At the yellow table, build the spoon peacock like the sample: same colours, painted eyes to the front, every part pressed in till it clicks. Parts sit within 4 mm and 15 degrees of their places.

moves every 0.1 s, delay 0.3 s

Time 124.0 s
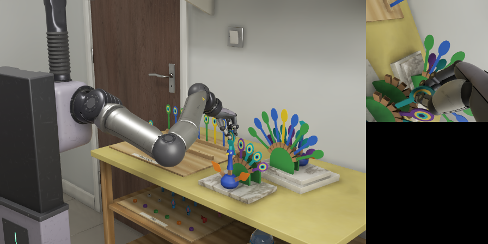C516 R540628637532593485567489574000t513535603i520543605m505543605r491536547e488612559

R502509498
R502511498
R502512497
R502513497
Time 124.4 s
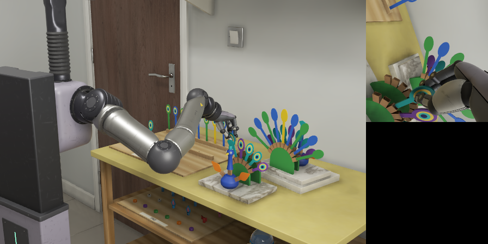C516 R540630637536592488563484576000t513535603i520543605m505543605r491536547e485616557

R503512497
R502509498
R502508499
R501502500
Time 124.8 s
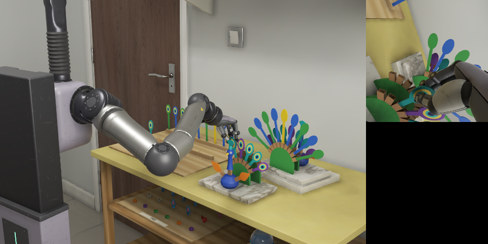C516 R541633636537592488563484576000t513535603i520544605m505543605r491536547e484618556

R499496502
R499495502
hold
hold
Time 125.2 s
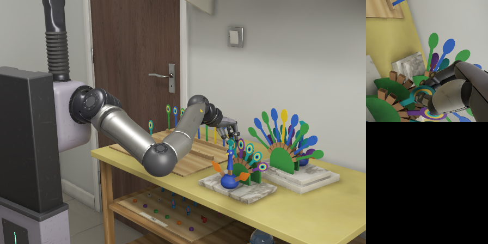C516 R541634635537592489563484576000t513535603i520544605m505543605r491536547e483618556

hold
R499498501t504527486i496483492m499485491
R499499501t501510496i499494497m500495497
R499498501t500499500i500501500m500501500
R498496501t500498500i500502500m500502500
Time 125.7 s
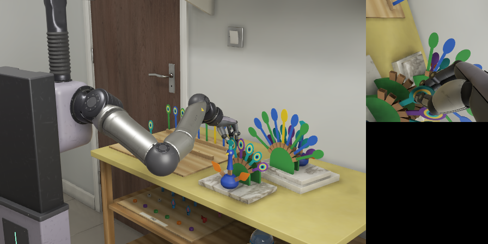C516 R541633636536592488564485576000t513535603i520544605m505543605r491536547e484617556

R497490503t500498500i500503500m500503500
R495483505t500497500i500504500m500504500
R493479507t500494500i500507500m500507500r500499504
R491478509500500501500i500505500
R488481516t500497501r500500505
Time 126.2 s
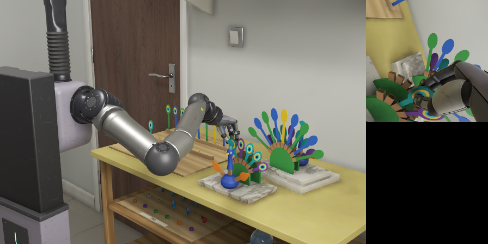C516 R541632636537592488563484576002t513531604i520546606m505546605r491536547e484617556

R483485524501500502500i500501500r500499505
R475488536502501504500
R469489545502501505500r501499503
R464489553503501506500
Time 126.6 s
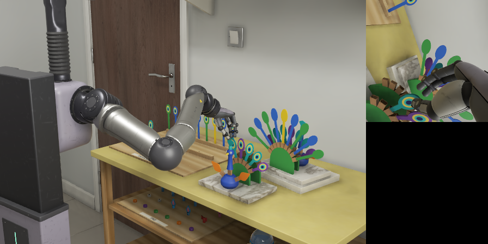C516 R539626638536593489563485576014t513526604i520552605m505552605r491535551e487613558

R461490557503501506500
R460491559504501507500
R460493560504501508500
R460493561505501508500
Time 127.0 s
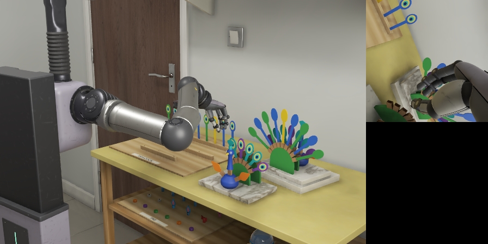C516 R530622651532594490565486575014t513526605i520552605m505553606r492534555e495599564

R460495562505501508500
R460497562505501508500
R460499563505501509500
R460502563505501509500
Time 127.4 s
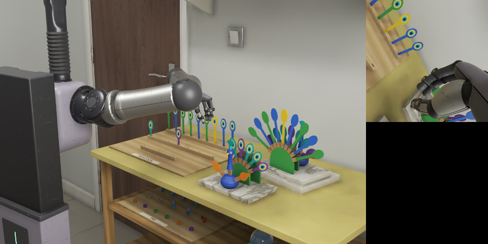C516 R518620669525597494567488574014t513526605i520552605m505553606r492534555e501575580

R460504562505501509500
R461506562505501509500
R461508562505501509500e488497562
R462511562505501509500e487504560
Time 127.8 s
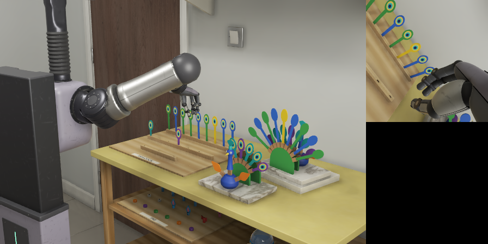C516 R506619689516599498569490572014t513526605i520552605m505553606r492534555e500562601

R463513561505501509500e485509559
R463516561505501508500e482512557
R463517560505501508500e479515556
R463520560505501508500e477520555
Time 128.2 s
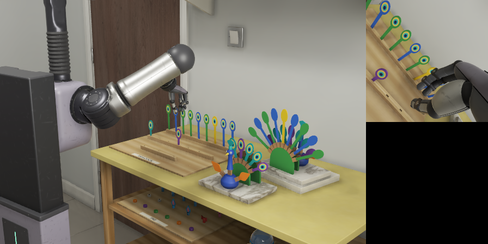C516 R494622709506600503571494571014t513526605i520552605m505553606r492534555e496559621

R464522559505501508500e474523553
R464524559504501507500e471527551
R465525558504501507500e468531549
R467525554504501506500e467533544
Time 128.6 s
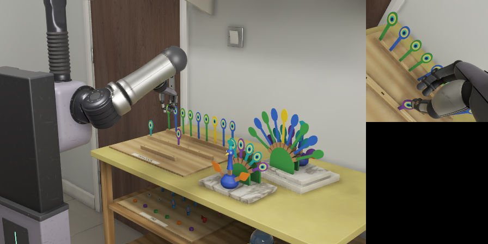C516 R482627728497600507572497569014t513526605i520552605m505553606r492534555e490563639

R470524549504500505500
R476521539503500504500
R482517530503500503500
R489511518
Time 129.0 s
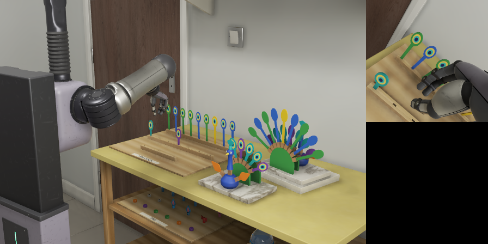C516 R471635747489599511573500568014t513526605i520552605m505553606r492534555e481572655

R494506509
hold
hold
hold
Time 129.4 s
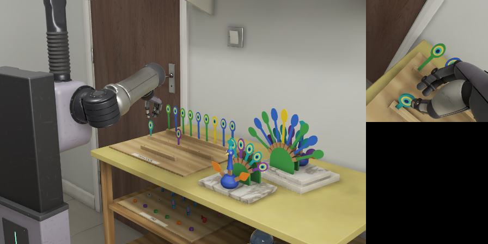C516 R465641758485598514573502568014t513526605i520552605m505553606r492534555e472581664

hold
hold
R500499498
hold
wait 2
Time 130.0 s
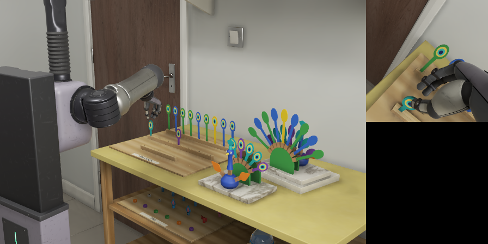C516 R464642759485598515573501568014t513526605i520552605m505553606r492534555e471581664

R499499499
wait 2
R499506499
R499513499500501500500
R499519499
R499520499t500506500i500495500m500495500
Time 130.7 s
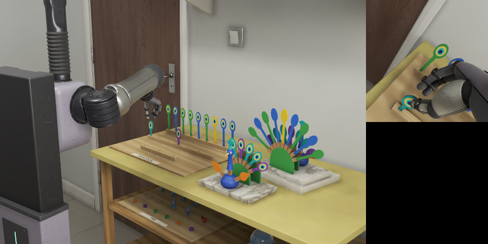C516 R464642759485598515573501568014t513526605i520552605m505553606r492534555e472581664

R499517499t500507500
R499512499500501500500t500507500i500494500m500494500
R499509499t500507500i500494500m500494500
R499506499i500494500m500494500
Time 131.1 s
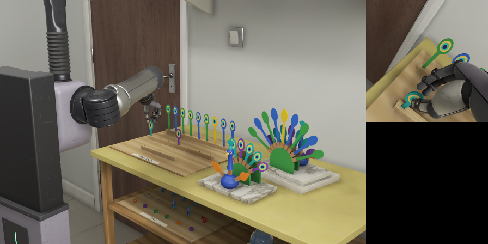C516 R464647758485598515574501568012t513527605i520552606m505552606r492534555e471583665

R499505499t500509497i499496498m500496498
Rt503525487i497489494m499491493r500500498
R499497499t505537476i495484490m498485489
R499490499t506538473i495481489m498482488r500500498e503497498
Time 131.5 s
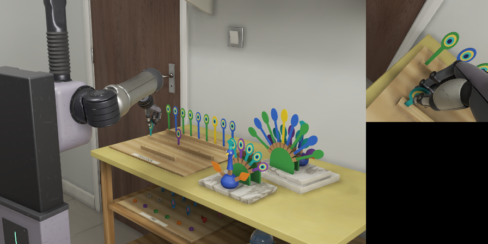C516 R464650758485598515574501567000t513533606i520546606m505546606r492534555e471585665

R500483498t506537475m498481488r500500498e505493496
R502479495499500499500i494481490r500500498
R507478487499500498500r500500498
R513478477497499497500r500500498
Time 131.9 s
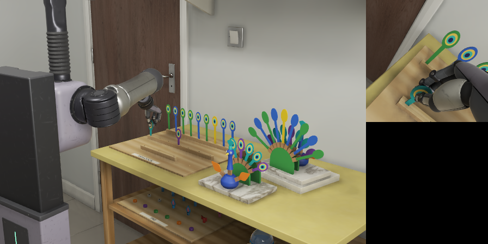C516 R464651758485598515574501567000t513536604i521545605m506546605r492534553e471585665

R520477464496499495500
R527477453495499494500t507536475r500500498e532469467
R531477445494499492500e534468460
R533479440493499492500r500500498e533470456
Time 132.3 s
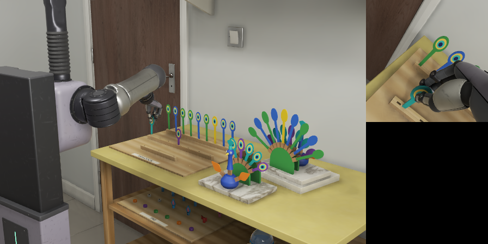C516 R466644755487598514574501567000t512536604i520545605m506546605r492534551e474580663

R534481438493499491500e530472454
R534484437493499491500e527475452
R535486437493499491500i495480489r499501499e524478450
R535489436492499491500e522482449
